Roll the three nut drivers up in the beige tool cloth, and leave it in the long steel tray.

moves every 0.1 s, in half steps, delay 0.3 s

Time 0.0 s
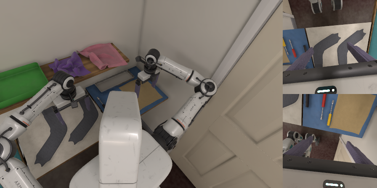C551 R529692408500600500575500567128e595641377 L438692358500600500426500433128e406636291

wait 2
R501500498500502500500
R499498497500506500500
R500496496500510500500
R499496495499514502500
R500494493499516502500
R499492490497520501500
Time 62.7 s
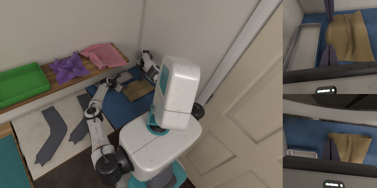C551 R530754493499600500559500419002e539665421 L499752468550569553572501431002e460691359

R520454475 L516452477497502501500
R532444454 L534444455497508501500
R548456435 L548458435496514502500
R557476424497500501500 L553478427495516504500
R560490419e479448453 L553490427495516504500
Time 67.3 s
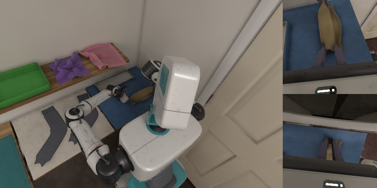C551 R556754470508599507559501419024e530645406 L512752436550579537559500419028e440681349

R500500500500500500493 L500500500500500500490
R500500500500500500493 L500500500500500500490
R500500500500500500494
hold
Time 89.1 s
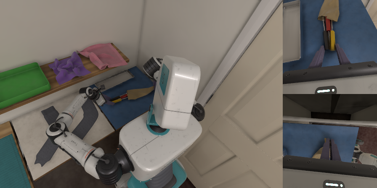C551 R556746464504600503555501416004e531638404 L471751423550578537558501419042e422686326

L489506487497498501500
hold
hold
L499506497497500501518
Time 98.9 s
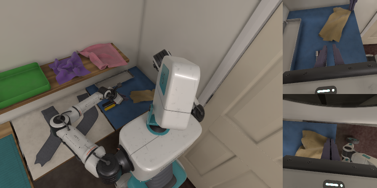C551 R570752444502600502555501416002e541626405 L501742431549574546568500427021e428679337

L531508507500516500500
L560516513500532500497
L573520514500540500500
L572520513500538500500
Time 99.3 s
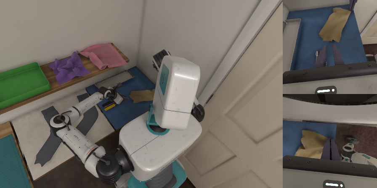C551 R570752444502600502555501416002e541626405 L504742431551574543565500424021e430681339

L561526511500530500500
L548532510502520501500
L526532506502510501500
L510528503
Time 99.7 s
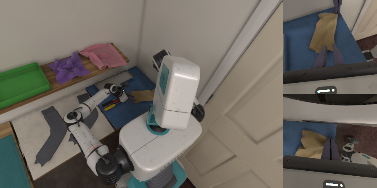C551 R570752444502600502555501416002e541626405 L520748434562574526540499408021e443688349

L502516501
L500506500500498500494
hold
L500506500500500500494
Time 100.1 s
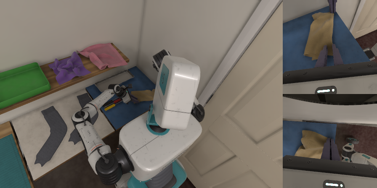C551 R570752444502600502555501417002e541626405 L523752435562574525537500407018e447691351

L501506498500500500494
L499506497499500502495
L500506496
hold
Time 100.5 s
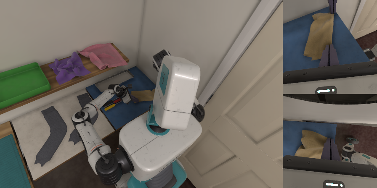C551 R570752444502600502555501416002e541626405 L523752434563574525537500407003e447691351

L500506496
L500506496
L500506496
hold
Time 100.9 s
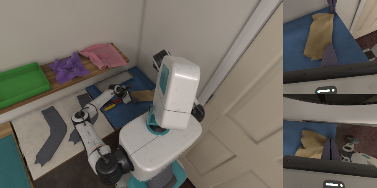C551 R570752444502600502555501416002e541626405 L523752434562574525537500407000e447691351

hold
L497494498500500500511
L494482499500504500524
L486470501500508500500
L480470502500512500500
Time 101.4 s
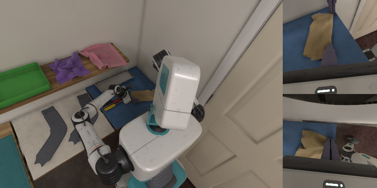C551 R570752444502600502555501416002e541626405 L523751434562574525537500407000e446691351

L485482502
hold
hold
hold
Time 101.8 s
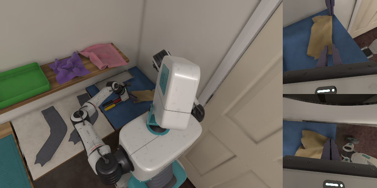C551 R570752444502600502555501416002e541626405 L520747434564574521531500405024e446689351

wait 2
L509518508491498518500
L515534514488494532500
L513532513491494527500
L503524507496496514500
L499512502
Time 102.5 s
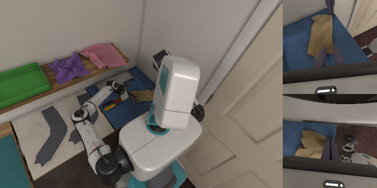C551 R570752444502600502555501417002e541626405 L521749435557580519532500405024e452685356

L500506500499500502490
hold
L502506501499500502490
hold
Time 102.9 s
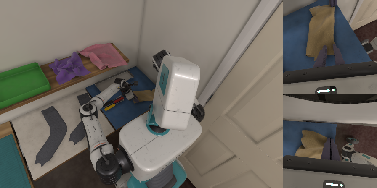C551 R570752444502600502555501417002e541626405 L522753436549585518535500406024e455684358

L504506500
L505506499498502499493
L504506500498502499493
L503506499500500500495
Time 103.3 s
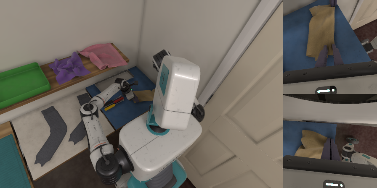C551 R570752444502600502555501416002e541626405 L523753437548586518535500406014e456683359

L505506499
hold
L505506499
hold
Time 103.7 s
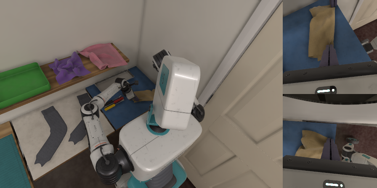C551 R570752444502600502555501416002e541626405 L523753437548586518535501406002e456684359

hold
hold
R490476520500502500500 L498476496502494492500
R483450536 L494444494504488486500
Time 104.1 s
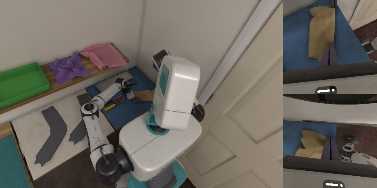C551 R570752444502600502555501416002e541626405 L524753437548586518535501406002e457684359

R479432539501500498500e488486469 L492422493507484485500
R481426535503496499500e498476468 L499420490507480485500
R483420532503492502500e510466468 L500418488507476488500
R484416527503490502500e518460469 L502418485506476490500
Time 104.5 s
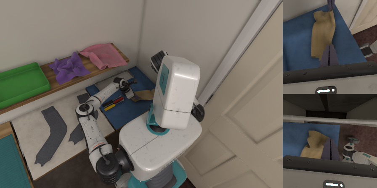C551 R566741451503600503555501416002e538625400 L522741436553581527544501410002e449680355

R488414521504490500500e522458467 L506416483505480491500
R495414513504492500500e520462463 L510416480504482493500
R503414502503496502500e516466461 L514414476502488497500
R510414492503498502500e518466457 L518416474503492499500
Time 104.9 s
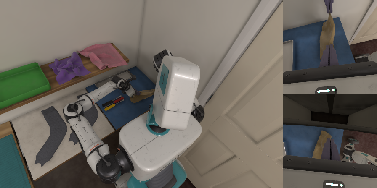C551 R564725456502600505560503420002e542616393 L523725433553576538557501418002e439670349

R513416487e525464454 L521418473
R515418483502500504500e524468456 L522418471502496501500e504440489
R515418483502500504500e522472455 L522418471e509438489
R516424481502500501500e525474459 L521422473502498501500e509448489
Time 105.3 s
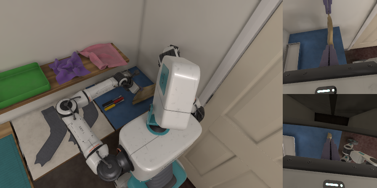C551 R566703454500600508562507422002e546609383 L527704426551574544563502423002e437658346

R509454489 L514452485
R502486497500500500500 L505484496
L499502502500500500500
L499502502
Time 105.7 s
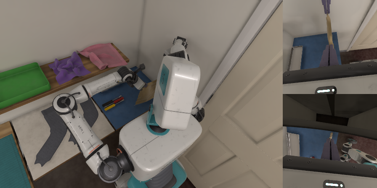C551 R568690451499599510562509422002e550603375 L531691422550574545565503424002e439647344

hold
hold
hold
hold
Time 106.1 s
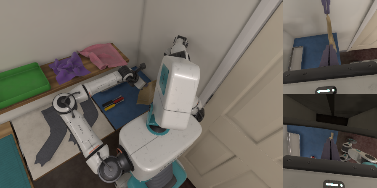C551 R568691451499599510562509422002e550603375 L531691422550574545565503424002e439647344

hold
hold
hold
hold
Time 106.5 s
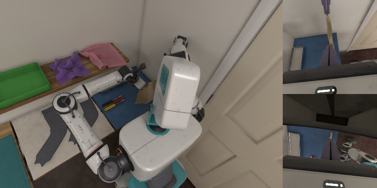C551 R568691451499599510562509422002e550603375 L531691422550574545565503424002e439647344

hold
hold
hold
hold
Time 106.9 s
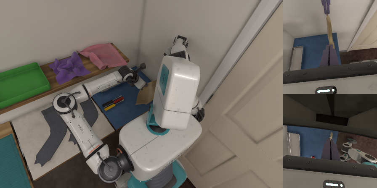C551 R568691451499599510562509422002e550604375 L531691422550574545564503424002e439647344

hold
hold
hold
hold
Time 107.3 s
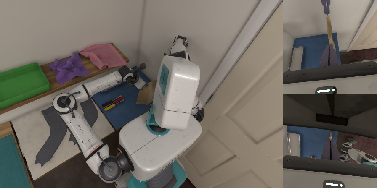C551 R568691451499599510562509422002e550603375 L531691422550574545565503424002e439647344

hold
hold
R503500499 L502500497
R513502487495500497500 L512500484497500498500
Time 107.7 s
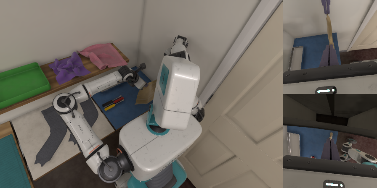C551 R568691451499599510562509422002e550603375 L531691422550574545565503424002e439647344

R525502470489500491500e498500499 L522502471495500497500
R529502464487500490500e505496496 L528502465494500494500
R529502464487500490500e505498496 L530504465494500494500
R529504464486500489500 L530504465494500494500
R524506472487500490500e500500500 L525504470495500497500
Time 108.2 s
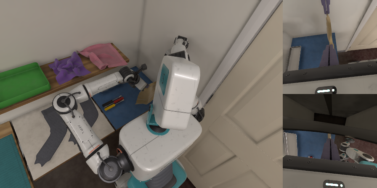C551 R571691447503600505562502421002e550603374 L534691418551574543565501424002e439646344

R499516502497500498500e498502508 L498514499500500500500
R473526533509500505500 L473526533503500502500
R460534548511500509500 L460536551505500503500
R458538551511500509500e484516530 L458538551509498505500
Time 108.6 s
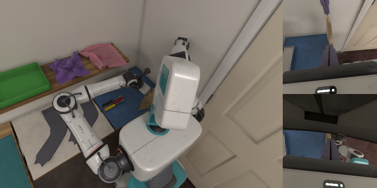C551 R576692441509600496562491422002e550604375 L539692411553574541565496424002e439646344

R460544551511500509500e477524535 L459542550511494504500
R460548551509500508500 L458548551510492503500
R458550551509500505500 L458552551509494501500
R458552551509500505500 L460554551511494502500
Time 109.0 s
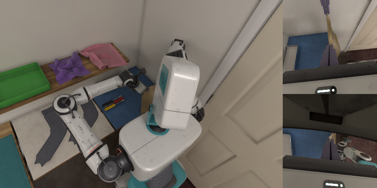C551 R567701452502600505562502421002e547607382 L530701423550573546566503425002e437652344

R459554550508500507500 L460554551511492502500
R461556549506500506500 L460556551508492502500
R461558549506500506500 L461558549508494502500
R460558548509500505500 L461558546508494502500
